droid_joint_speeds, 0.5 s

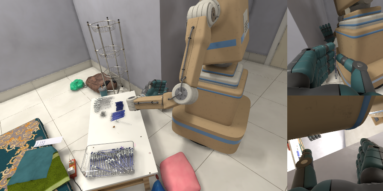R joints -4 10 65 130 -108 -125, 255 -116 228, 19 83 52, 1 -53 85, 156, tips 0 -97 181, 43 93 184, 14 93 184, -14 93 184, -43 93 184. L joints 4 36 80 113 -107 -34, 291 239 221, -27 -95 -12, -94 29 -17, 3, tips 0 17 179, 43 -12 183, 14 -12 183, -14 -12 183, -43 -12 183. Torso joints 143. Camera -122 1029 847, 48 -64 -60, -83 -54 -9

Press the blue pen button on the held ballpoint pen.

[0.00, 0.00, 0.00, 0.00, 0.00, 0.00, 0.00, 0.000, 0.000, 0.000, 0.000, 0.000, 0.000, 0.000, 0.000, 0.000, 0.000, 0.000, 0.000, 0.000, 0.000, 0.000, -0.01, 0.49, -0.02, -0.19, 0.11, -0.36, 1.00, 0.000, 0.000, 0.000, 0.000, 0.003, -0.002, 0.000, 0.000, 0.000, 0.000, 0.000, 0.000, 0.000, 0.000, 0.000, 0.000]
